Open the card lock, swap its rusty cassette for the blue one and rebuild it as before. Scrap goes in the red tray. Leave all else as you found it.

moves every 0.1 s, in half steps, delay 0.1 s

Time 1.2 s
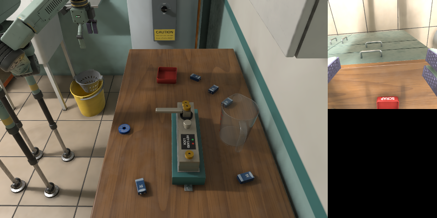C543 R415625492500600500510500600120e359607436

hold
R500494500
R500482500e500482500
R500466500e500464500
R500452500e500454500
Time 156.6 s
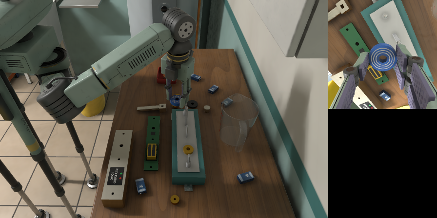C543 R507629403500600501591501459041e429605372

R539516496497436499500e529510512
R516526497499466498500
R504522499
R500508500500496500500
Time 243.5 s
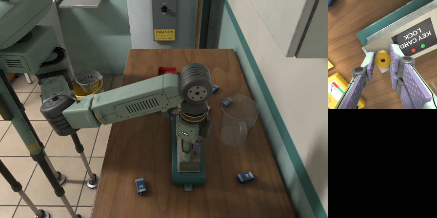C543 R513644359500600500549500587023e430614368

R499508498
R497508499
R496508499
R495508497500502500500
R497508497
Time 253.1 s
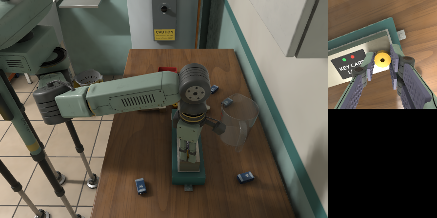C543 R514644359501600500455501411023e426605370

R497502499501614502500
R497500499501612502500
R497500499501614502500
R497500499500614500500e499502498
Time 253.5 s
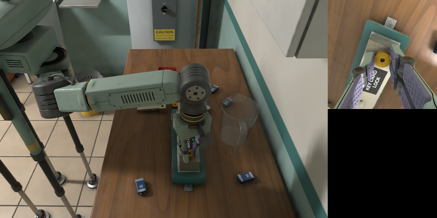C543 R514644359501600500403501474023e426601372

R497500499500612500500
R497502499501612502500e501498502
R497500499501614502500e502504499
R497500499500612500500
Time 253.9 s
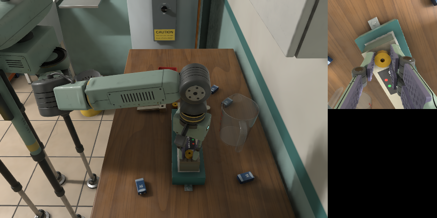C543 R513644359500600500416501554023e425601372

R497500499500594500500
R499500498500568500500
R499500498501538502500
R499500498500514500500
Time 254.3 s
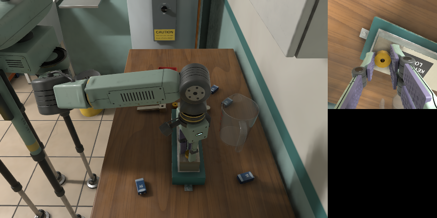C543 R513644359500600500468500595023e425600373

R499500498500502500500
hold
R499500498500496500510
R499500498500486500500
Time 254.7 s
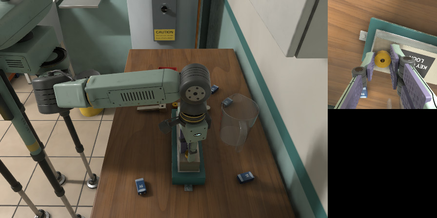C543 R513644359500600500474500597023e425600373

R500500500500468500500
R501500502500434500500
R501500502498404501500
R500502500498390501500
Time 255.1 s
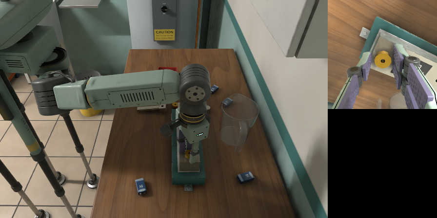C543 R513644359500600500451500587033e425601372

R500500500500390500500
R500500500500390500500
R500500500500386500500
R500500500500388500500
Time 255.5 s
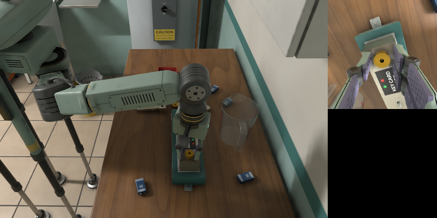C543 R513644359500600500403500524033e426604371

R500500500500388500500
R500500500500386500500
R500500500500388500500
R500500500500386500500
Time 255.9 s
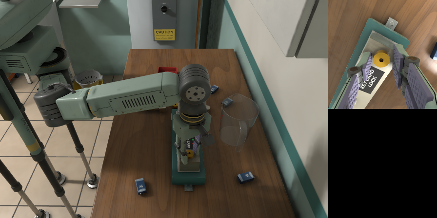C543 R513644359500600500417500445033e426607369

R500502500500386500500
R500500500500386500500
R500500500500390500500
R500500500500388500500
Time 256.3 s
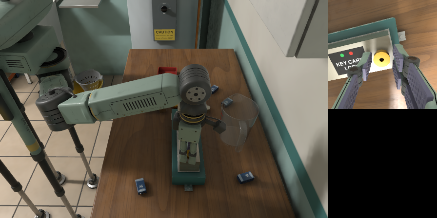C543 R513644359500600501485501401033e427610369

R500500500500388500500
R500500500500388500500
R500500500500390500500
R500500500500388500500
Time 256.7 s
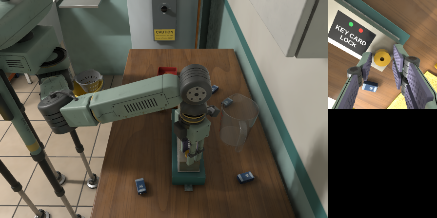C543 R513644359500600501562501422033e428612368

R500502500500388500500e498496501
R500500500499388498500
R500498500499388498500
R500500500500388500500
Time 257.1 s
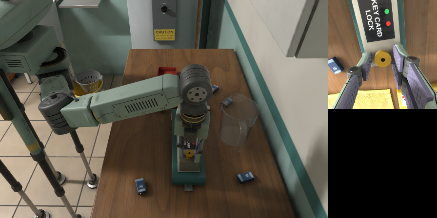C543 R513644359500600500600500493033e428612368

R500502500498394501500
R500500500500410500500
R500500500500436500487
R500500500500472500500
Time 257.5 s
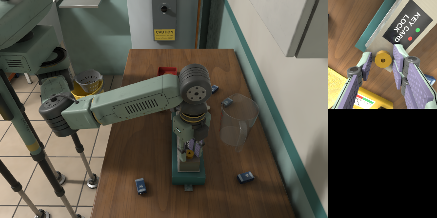C543 R513644359500600500577500564033e429614368

R500500500500508500500
R500500500500556500500
R499500498500594500500
R497500499500612500500
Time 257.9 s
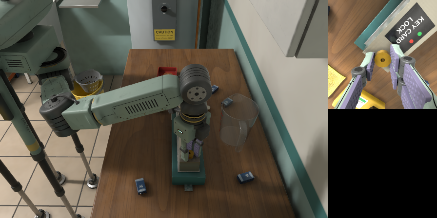C543 R513644359500600500579500561024e429614368

R499500498501614502496
R499500498501614502500
R500500500500612500500
R499500498500612500500
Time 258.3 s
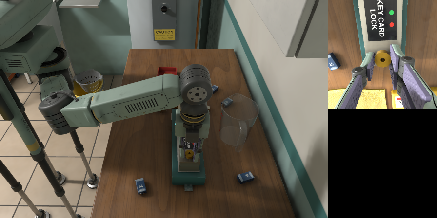C543 R513644359500600501598501482023e428612368

R499500498500612500500
R499500498498612501500
R499500498498612501500
R499500498500614500500
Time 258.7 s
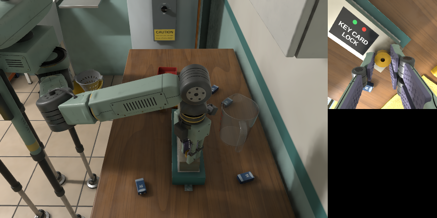C543 R513644359500600501554500416023e427610369

R499500498500614500500
R499500498500612500500
R499500496500612500500
R499500496501614502500
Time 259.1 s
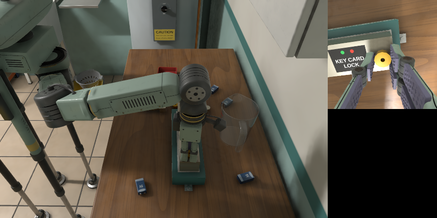C543 R513644359501600500474501404023e426607369

R499500496501614502500
R499500496500612500500
R497500497498612501500
R497500497498614501500
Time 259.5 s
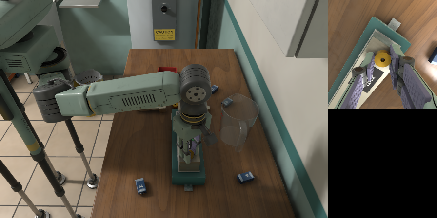C543 R514644359501600501411501454023e426604371

R497500497500614500500
R497500497501616502500e501496504
R497500497501614502500
R497500497501612502500e501500502
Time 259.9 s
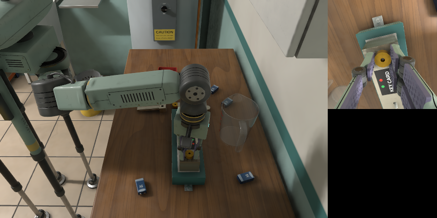C543 R514644359501600500407501536023e425601372

R497500499501612502500e502504499
R497500499501594502500
R497500499501568502500
R497500499500538500500
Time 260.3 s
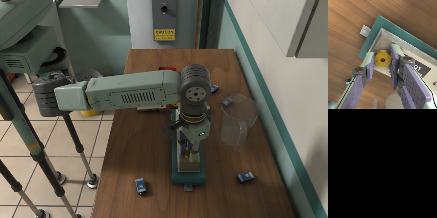C543 R514644359500600500458500591023e426601372

hold
hold
R497500499499500503500
hold
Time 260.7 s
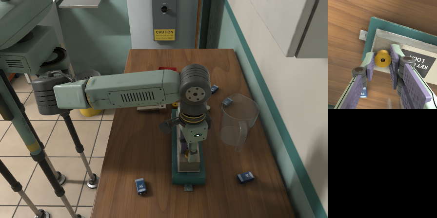C543 R514644359501600500474500597023e425600372

hold
R497500499500486500510
R497500499500466500500
R497500499500434500500
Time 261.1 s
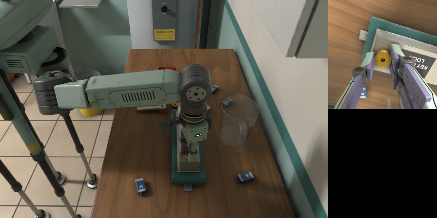C543 R514644359500600500471500596023e426600373

R498500501500404500500
R501500502500390500500
R502500499498388501500
R500500500498388501500
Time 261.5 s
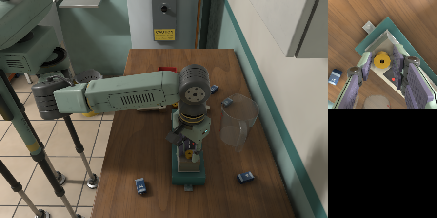C543 R513644359500600500420500560033e426603371

R500500500500388500500
R500500500500388500500
R500500500500386500500
R501500502500390500500
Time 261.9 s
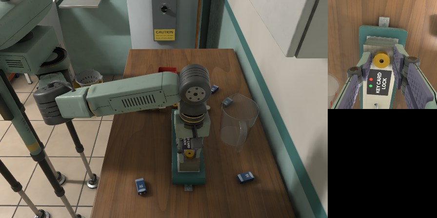C543 R513644359500600500402500482033e426606370

R500500500500386500500
R500500500500386500500
R500500500500390500500
R501500502500388500500
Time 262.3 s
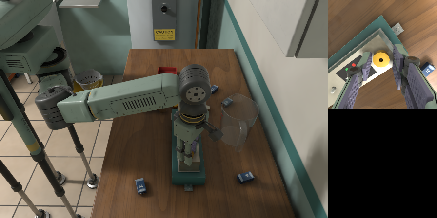C543 R513644359500600500446500416033e427609369

R500502500500388500500
R500500500500388500500
R500500500500388500500
R500500500500388500500
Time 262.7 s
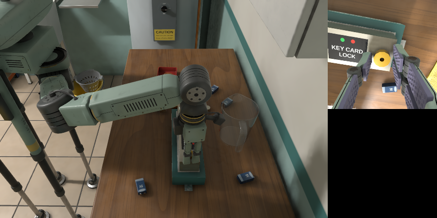C543 R513644359500600501526501404033e428611368

R500500500500388500500
R500500500500386500500
R500500500500388500500e499492503
R500500500500388500500
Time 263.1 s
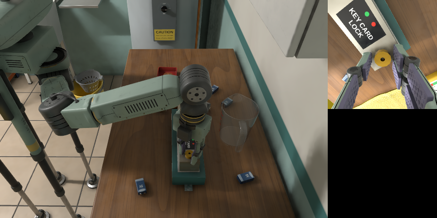C543 R513644359500600500588501453033e429613368

R499500498499388498500
R500502500500386500500
R500500500498390501500
R500498500500410500500
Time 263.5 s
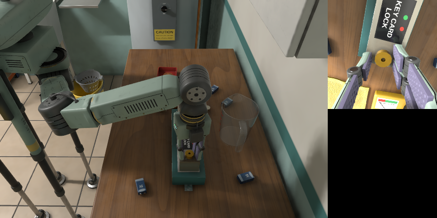C543 R513644359500600500594500534033e428613368

R500500500500436500487
hold
R500500500500508500500
R500500500500556500500
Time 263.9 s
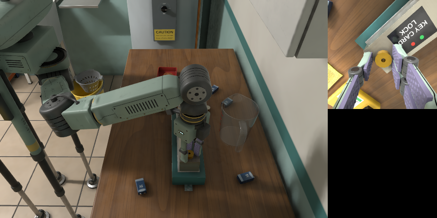C543 R513644359500600500568500573028e429614368

R499500498500594500500
R499500498500612500500
R499500498500612500496
R499500498500614500500
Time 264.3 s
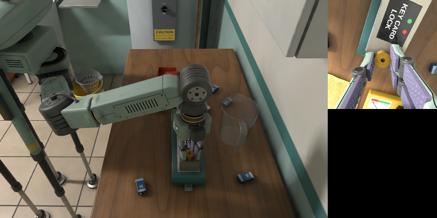C543 R513644359500600500597500525024e428613368

R499500498500614500500
R499500498500614500500
R499500498500612500500
R499500498500612500500
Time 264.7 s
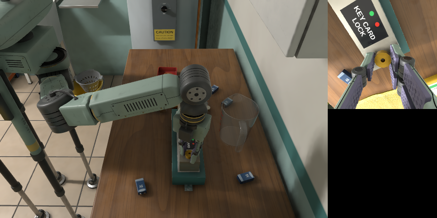C543 R513644359500600501583500444023e428611368

R499500498500614500500
R499500496500616500500
R499500496501614502500
R499500496501614502500
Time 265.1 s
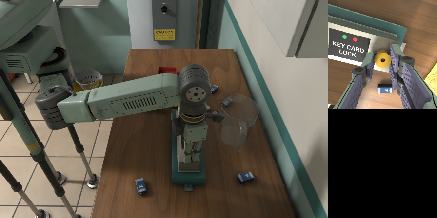C543 R513644359501600500515500401023e427608369

R499500496500614500500
R497500497500616500500
R497500497500614500500
R497500497501614502500
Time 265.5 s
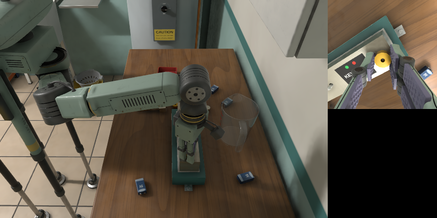C543 R514644359501600500437501422023e426605370

R497500497501612502500
R497500497501614502500
R497500499501614502500
R497500499499614503500e501500502
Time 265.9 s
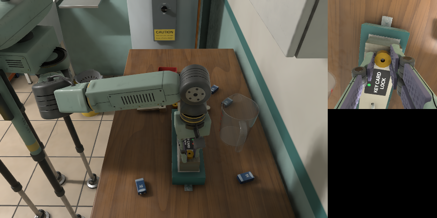C543 R514645359501600500400501495023e425602372

R497500499499614503500
R497500499500614500500
R497500499500608500500
R497500499501592502500
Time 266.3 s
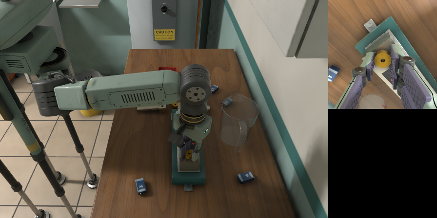C543 R514645359501600500429501570023e425600372

R497500499501568502500
R497498499500538500500
hold
hold
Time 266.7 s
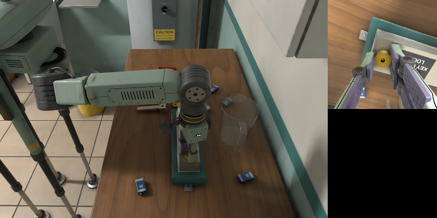C543 R513645359500600500473500596023e425598374

hold
R498498501500486500510
R498498501500468500500
R497498499500434500500
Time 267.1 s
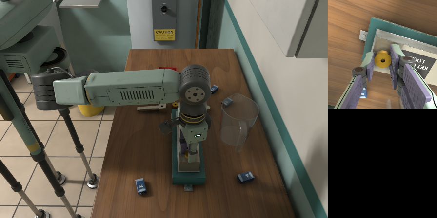C543 R513645359500600500471500596023e425598374

R497498499498402501500
R497500499498388501500
R501502502500386500500
R503500501500388500500
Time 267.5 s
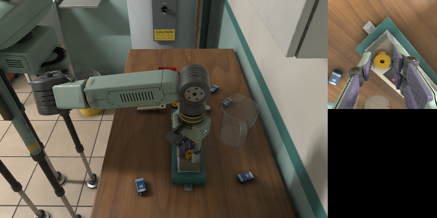C543 R513644359500600499421501561034e425601372

R500500500500388500500
R500500500500390500500
R500500500500388500500
R501500502500386500500
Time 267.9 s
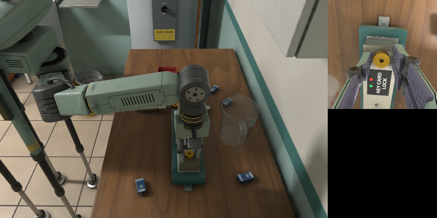C543 R513645359500600500401500483033e426604370

R500500500498386501500
R500500500498388501500
R500500500500388500500
R500500500500388500500
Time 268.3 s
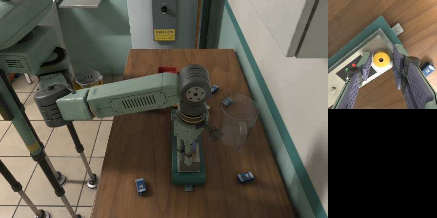C543 R513644359500600500446500416033e427607369

R500502500500388500500
R501500502500390500500
R500500500500386500500
R499500498500388500500
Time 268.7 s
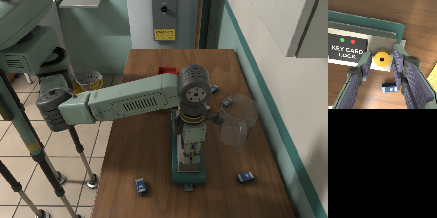C543 R513644359500600500526500403033e427610369

R500500500500388500500
R500500500500388500500
R500500500500386500500
R500500500500388500500
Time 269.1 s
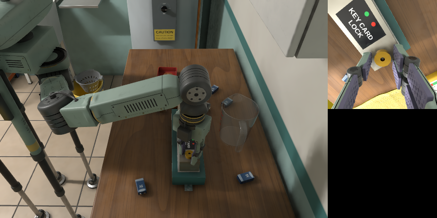C543 R513644359500600500589500454033e428612368

R500500500498390501500e499494503
R500500500500388500500
R500500500500392500500
R500502500500408500500
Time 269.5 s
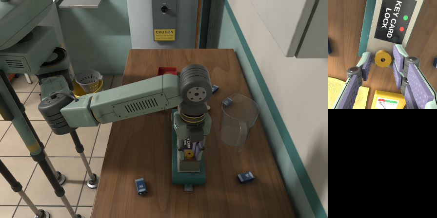C543 R513644359500600500594500533034e428612368

R500500500500434500466
R500498500500472500500
R500500500500510500500
R500500500500556500500
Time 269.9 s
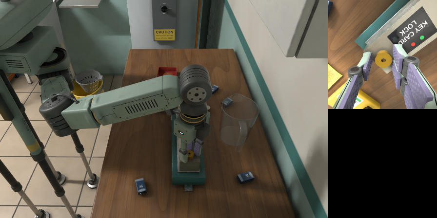C543 R513644359500600500568500574029e429613368

R499500498500594500500
R499500498500610500500
R499500498500616500500
R499500498500616500500
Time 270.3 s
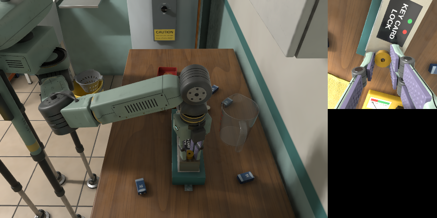C543 R513644359500600500597500526023e428612368

R499500498500616500500
R499500498500614500500e495482504
R499500498500612500500
R499500498500614500500
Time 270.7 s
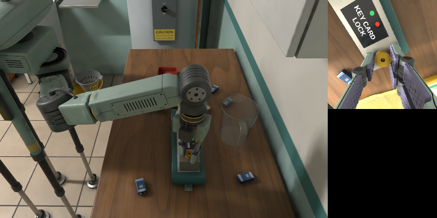C543 R513645359500600500584500445023e427610369

R499500498501616502500
R499500498501614502500
R499500496500614500500
R499500496500614500500
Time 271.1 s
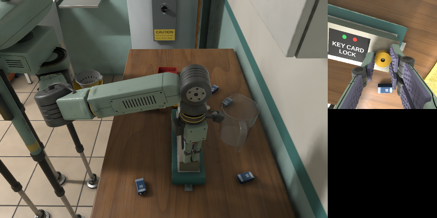C543 R513645359500600500515500401023e426607370

R499500496500614500500
R499500496500616500500
R499500496500616500500
R497500497500614500500
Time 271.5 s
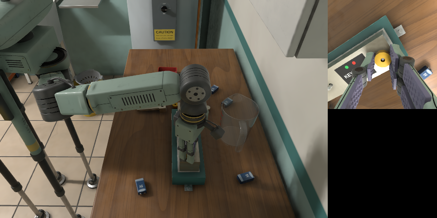C543 R514645359500600500437500423023e426603371

R497500497500612500500e498496501
R497500497500612500500
R497500497500612500500
R497500497500614500500e499504498
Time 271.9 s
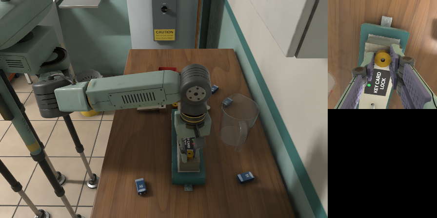C543 R514645359500600500400500494023e426601372

R497500497500612500500
R497500497500612500500
R497500499500614500500
R497500499500594500500
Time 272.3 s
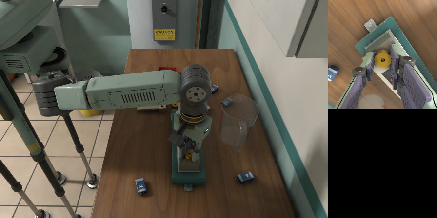C543 R514645359500600500429500570024e425600372

R500500500500570500500
R499500498500540500500
hold
hold
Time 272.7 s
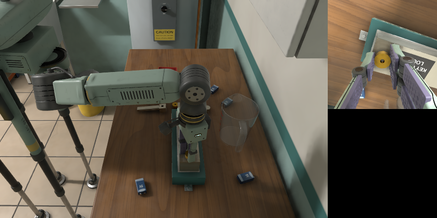C543 R513645359500600500471500596023e425598374

hold
R502500499500504500513
hold
hold
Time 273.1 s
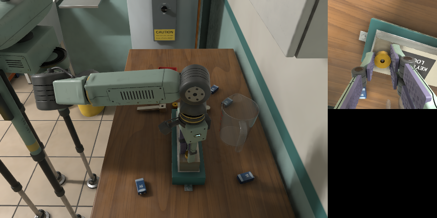C543 R513645359500600500473500596026e425598374

R500500500
hold
hold
R500490500
R500470500
